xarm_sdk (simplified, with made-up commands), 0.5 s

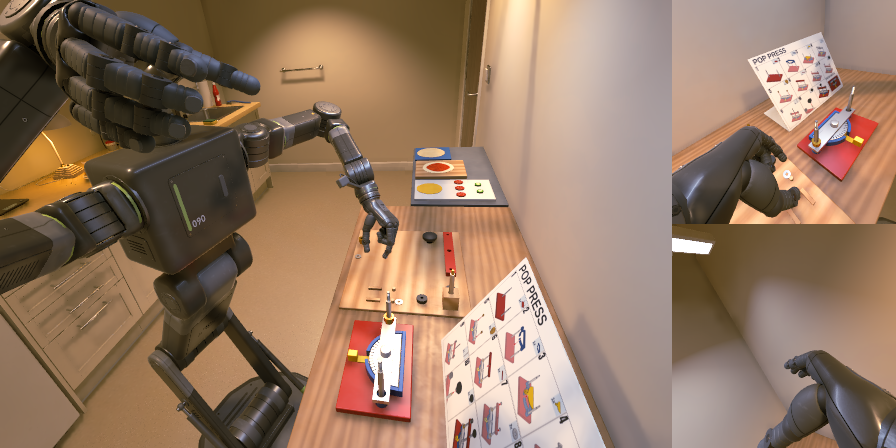R 490 -270 686, 85 35 -39, 45 -88 19, 96, tips 15 -12 123, 21 106 124, 4 106 125, -13 107 122, -28 104 102. L 359 247 169, -5 -42 -91, -99 12 0, 25, tips 15 -19 124, 15 -74 126, 6 -43 74, -10 -40 66, -22 -39 60. Base. Camera 693 -460 716, -47 73 -50, 87 49 -10
right.set_servo_cartesian([490.1, -270.5, 685.8, 154.7, -64.3, 50.1])
right.set_gripper_position(850)
right.move_thumb(14.9, -12.0, 123.1)
right.move_index(21.1, 105.6, 124.2)
right.move_middle(3.9, 106.3, 125.3)
right.move_ring(-12.6, 106.7, 121.6)
right.move_little(-28.2, 104.4, 102.2)
left.set_servo_cartesian([359.3, 247.1, 169.2, -179.7, -24.8, -97.2])
left.set_gripper_position(219)
left.move_thumb(15.2, -19.1, 124.4)
left.move_index(14.8, -74.4, 125.8)
left.move_middle(6.4, -43.2, 74.0)
left.move_ring(-10.1, -40.4, 65.8)
left.move_little(-21.6, -38.7, 59.7)
base.move(0.0, 0.0, 0.0)

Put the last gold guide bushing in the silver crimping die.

right.set_servo_cartesian([489.5, -270.5, 685.9, 154.7, -64.3, 50.1])
left.set_servo_cartesian([283.8, 355.5, 148.2, -180.1, -24.9, -106.4])
left.set_gripper_position(222)
left.move_thumb(15.1, -19.1, 124.4)
left.move_index(14.7, -74.2, 125.8)
left.move_middle(6.4, -43.3, 74.2)
left.move_ring(-10.2, -40.3, 65.4)
left.move_little(-21.4, -38.7, 59.8)
base.move(0.0, -0.1, 0.0)
